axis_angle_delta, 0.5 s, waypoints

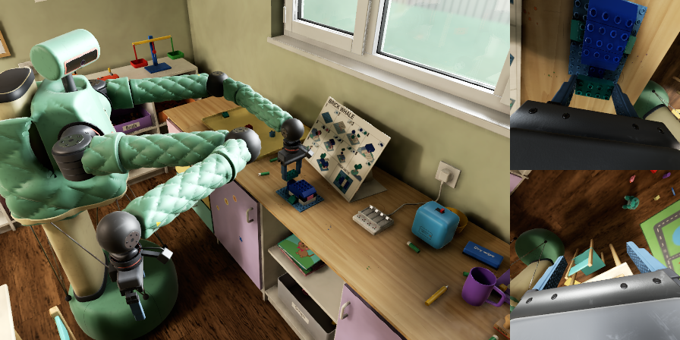R 259 -764 958, 0 0 -100, 0 -100 0, 110. L 834 -200 802, 0 0 -100, -94 -35 0, 62. Camera 420 -1374 1712, 18 79 -58, 97 -24 -3

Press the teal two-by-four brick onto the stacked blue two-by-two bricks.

right position: 0.0 0.0 0.0
left position: 0.0 0.0 -1.4; rotation: -0.88 -0.43 -0.22 0.1; gripper: 5.3
